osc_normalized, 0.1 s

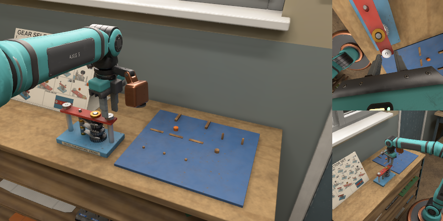R 544 -97 146, 1 0 -100, 90 -44 0, 34. Base. Camera -205 -327 619, 85 6 -52, 9 -100 3

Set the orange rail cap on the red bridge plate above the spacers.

[0.057, -0.105, -0.021, 0.000, -0.004, -0.121, 0.37, 0.000, 0.000, 0.000]
